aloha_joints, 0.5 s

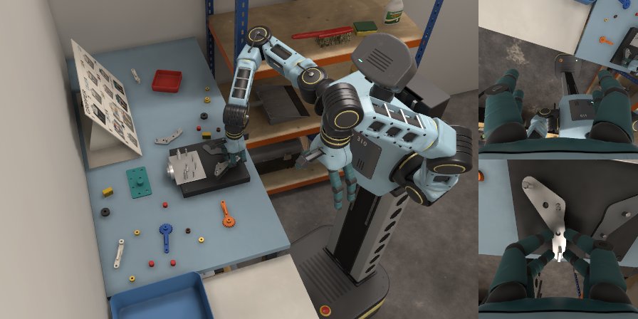R joints 69 93 -86 136 -102 77 -37, 317 -326 55, 1 0 -100, -15 -99 0, 13, tips 19 -14 130, 19 15 131, -19 15 130, -19 -13 130. L joints 162 15 -136 59 -26 115 -60, 412 166 533, 0 0 -100, 0 -100 0, 112, tips 19 66 131, 19 -66 131, -19 -66 131, -19 66 131. Torso joints 713. Base. Camera 954 600 1375, -38 -53 -76, -83 56 2
[2.822, 0.262, -2.365, 1.030, -0.452, 2.011, -1.052, 1.00, 0.019, 0.066, 0.131, 0.019, -0.066, 0.131, -0.019, -0.066, 0.131, -0.019, 0.066, 0.131, 1.204, 1.627, -1.506, 2.380, -1.787, 1.344, -0.642, 0.12, 0.019, -0.014, 0.130, 0.019, 0.015, 0.131, -0.019, 0.015, 0.130, -0.019, -0.013, 0.130, 0.713, 0.000, 0.000, 0.000]

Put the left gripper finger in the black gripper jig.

[2.820, 0.260, -2.365, 1.028, -0.452, 2.012, -1.052, 1.00, 0.019, 0.066, 0.131, 0.019, -0.066, 0.131, -0.019, -0.066, 0.131, -0.019, 0.066, 0.131, 1.192, 1.619, -1.514, 2.371, -1.803, 1.330, -0.639, 0.00, 0.019, -0.009, 0.128, 0.019, 0.006, 0.127, -0.019, 0.006, 0.127, -0.019, -0.005, 0.126, 0.713, 0.000, 0.000, 0.000]
